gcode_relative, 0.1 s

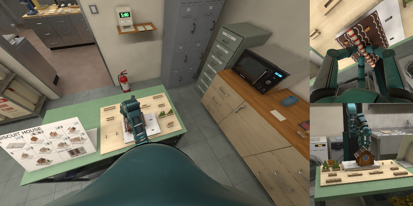R 451 154 176, 5 -2 -100, -71 -71 -2, 24, tips 0 -21 152, 19 11 152, -16 9 152. Base. Camera 104 -2 820, 59 -1 -81, -2 -100 0

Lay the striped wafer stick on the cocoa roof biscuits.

G91 G1 X0.0 Y0.0 Z0.0 A0.0 B0.0 C0.0 S30.2
